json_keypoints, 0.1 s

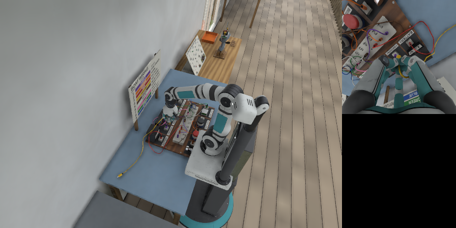R 390 -89 1035, 0 1 -100, 100 -9 0, 1, tips 0 -8 144, 8 -3 145, 5 7 145, -5 7 145, -8 -2 145. Base. Camera 70 810 2196, 21 -62 -76, -93 -37 4
{"arm": {"points": [389.1, -90.4, 1154.7, 379.5, -87.9, 1034.7, 400.0, -89.8, 1034.8], "thumb": [0.0, -7.9, 144.4], "index": [8.1, -2.8, 144.8], "middle": [4.8, 6.8, 144.7], "ring": [-4.9, 7.0, 144.7], "little": [-8.5, -2.5, 145.0]}, "base": [0.0, 0.0, 0.000]}

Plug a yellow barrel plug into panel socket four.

{"arm": {"points": [376.7, -145.6, 1138.4, 348.5, -144.3, 1018.5, 404.4, -146.5, 1018.3], "thumb": [0.0, 18.8, 121.6], "index": [-28.9, 9.2, 106.8], "middle": [-17.2, -24.2, 106.7], "ring": [17.1, -24.0, 106.7], "little": [28.5, 9.4, 107.0]}, "base": [-0.1, 0.0, 0.000]}
